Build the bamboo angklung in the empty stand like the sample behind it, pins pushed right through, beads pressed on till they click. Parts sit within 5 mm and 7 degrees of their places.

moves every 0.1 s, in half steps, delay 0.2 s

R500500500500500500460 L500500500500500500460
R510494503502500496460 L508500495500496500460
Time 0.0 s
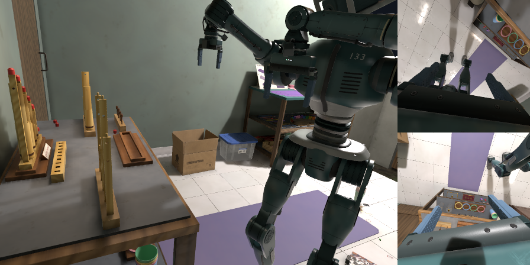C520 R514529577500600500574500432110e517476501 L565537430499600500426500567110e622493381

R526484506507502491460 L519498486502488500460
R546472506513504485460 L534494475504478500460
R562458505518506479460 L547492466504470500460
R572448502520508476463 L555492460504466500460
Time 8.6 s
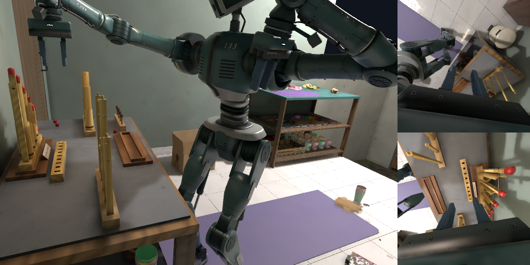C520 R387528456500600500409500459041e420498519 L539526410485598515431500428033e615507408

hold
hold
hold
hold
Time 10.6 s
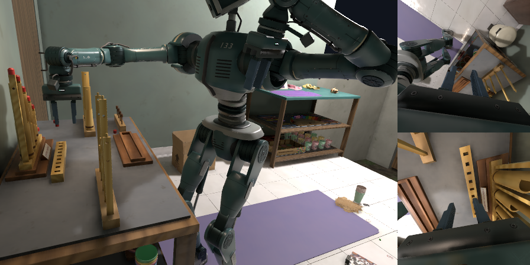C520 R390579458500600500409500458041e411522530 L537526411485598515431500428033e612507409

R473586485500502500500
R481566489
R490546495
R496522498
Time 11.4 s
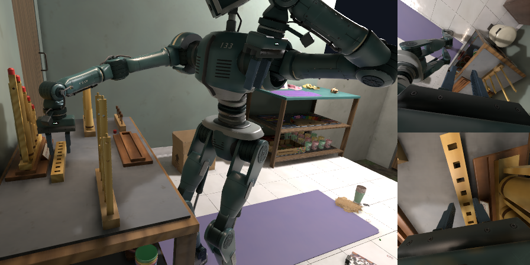C520 R384603455500600500409500459041e417534521 L537526411485598515431500428033e612507409

R492528506502500500500 L479502453496500496500
R490534507 L466504428494500494500
R492526506502500500460 L459504412492500494500
R496514504502500500460 L453504403490500491500
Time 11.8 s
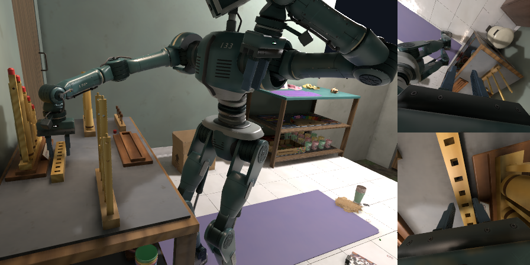C520 R383607456500600501409500459041e418535520 L534527405487598513431500428033e609506407

R500504500502500500464 L449504401490500491500
L447504399490500491500e427478476
L449504399492500492500e423480480
L453504401490500493500e423480484
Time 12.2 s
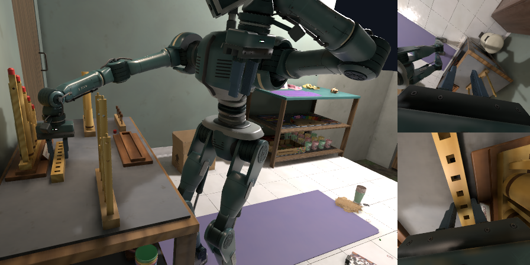C520 R382609456500600502409501459034e419536518 L524527385493599508431501428033e596503401

L457506410490500493500
L466502428492500494500
R500500500 L477502451494500496500
R502480502 L487500473
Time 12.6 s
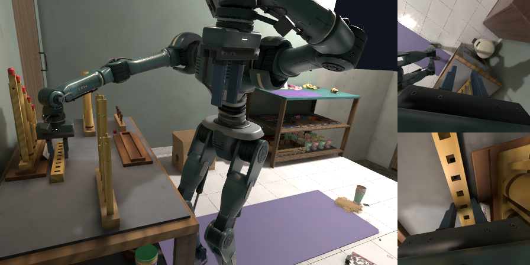C520 R382609456500600502409501459034e419536518 L514528365499600502431501428033e579499398

R506458504500500500500
R523448517498498500500
R544454532498494500500
R565470550500490500500
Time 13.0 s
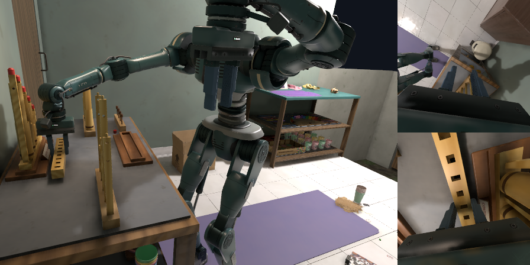C520 R383603457500600502409500459034e417534521 L512528360500600501431500428033e573498397

R581478556500488498500
R591484559500486498500
R595484555500486498500
R602486534500486498500
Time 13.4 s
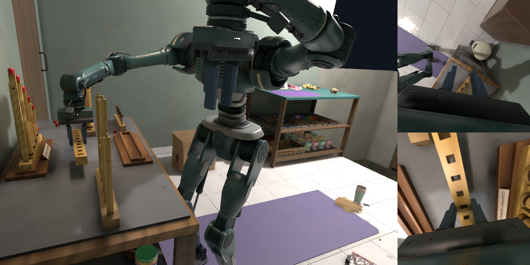C520 R398597467499600501412500452034e411532538 L512528360500600500431500428033e573498397

R606486506500486498500
R603486476500486498500
R600486457500488500500
R599488451500488500500
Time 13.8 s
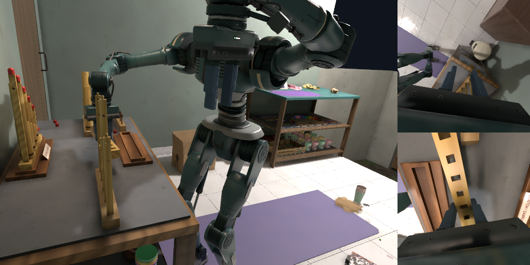C520 R419595472500600500418500443034e410531546 L512528360500600500431500428033e573498397

R599492451500488498500
R599494453498486498500
R598496457498486498500
R596496461500488498500
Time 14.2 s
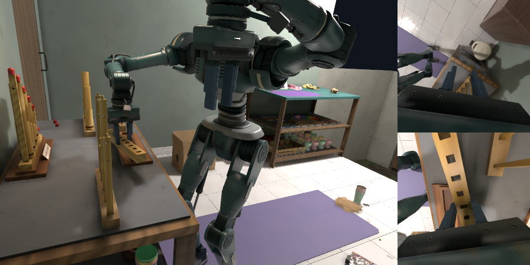C520 R440593461500600500423501436034e413533533 L512528360500600500431500428033e573498397

R590496463500490498500
R570498470498492500500
R549498481498494500500
R525498491
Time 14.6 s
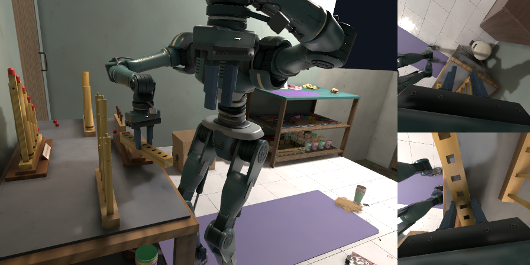C520 R460592452501600500429501430034e419535518 L512528360500600500431500428033e573498397

L500500500
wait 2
B500499496
B499495484
B498490468
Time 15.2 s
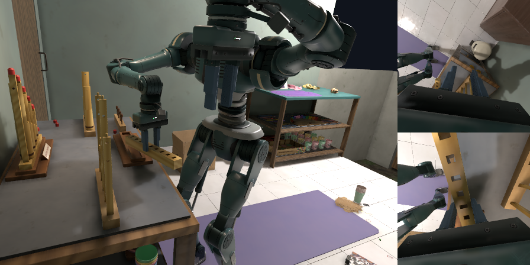C520 R464592451501600499430500429034e422536513 L512528360500600500431500428033e573498397

B498486452
B497482440
B496480433
B496479431
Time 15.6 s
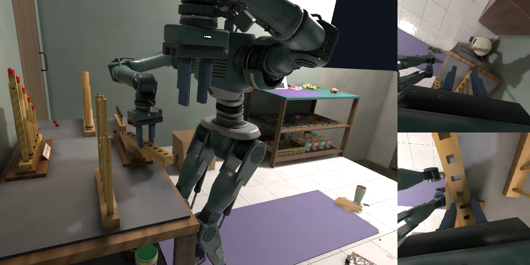C520 R457592460501600499424500435034e419536526 L496528366500600500425500434033e560498397

B496480434
B497482441
B498486453
B499491468
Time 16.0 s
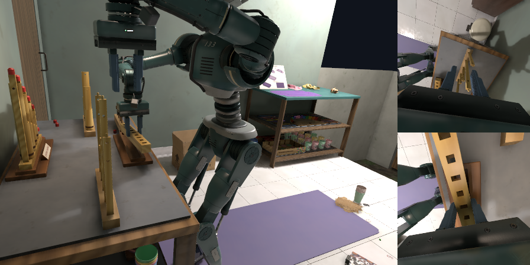C520 R441592484501600499413500451034e418536556 L461528384500600500413500450033e530498402

B499496485
hold
hold
hold
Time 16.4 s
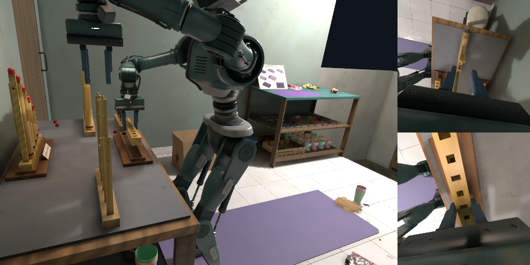C520 R435592498501600499408500461034e419536572 L444528396500600500409500459033e515498407

hold
hold
hold
hold
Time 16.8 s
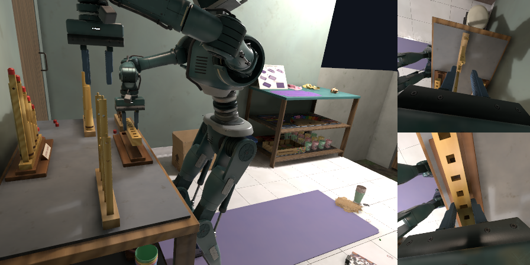C520 R435592497501600499408500460034e419536571 L445528396500600500409500459033e515498407

E514501
E541503
E576506
E605508
E622510
